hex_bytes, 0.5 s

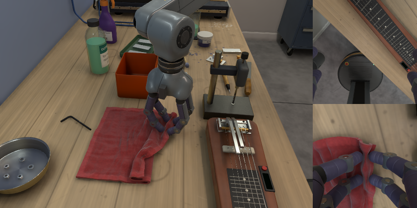R 37 483 527, 0 100 0, 93 0 -38, 8, tips 22 -12 176, 22 16 176, -22 16 176, -22 -13 175. L 265 229 102, 0 100 0, -64 0 77, 151, tips 22 88 176, 22 -88 176, -22 -88 176, -22 88 176. Camera 504, 1 62 79, 100 -1 0

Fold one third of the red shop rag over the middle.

81E79072D7A67F179BFFF8008518028007AC8038007B280480084D805800800800800800800000800800800800800800800800800800800800
